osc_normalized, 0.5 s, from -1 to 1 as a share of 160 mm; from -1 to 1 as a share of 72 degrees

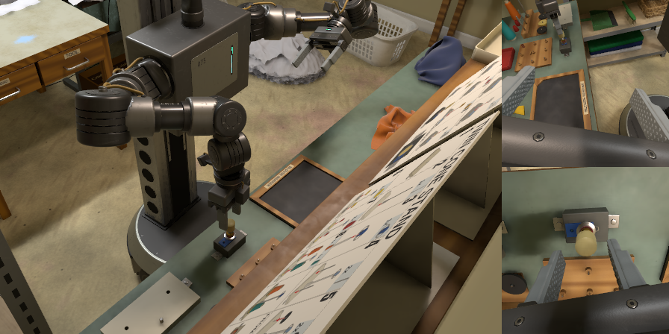R 458 -350 113, 3 -1 -100, -9 100 -1, 50. L 398 89 308, -9 -87 -48, -89 29 -36, 110. Base. Camera 913 -952 980, -41 61 -68, 81 58 4

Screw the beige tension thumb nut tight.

[-0.074, 0.017, 0.389, -0.042, -0.183, -0.001, 0.10, 0.000, 0.000, 0.000, 0.000, 0.000, 0.000, -1.00, 0.000, 0.000, 0.000]
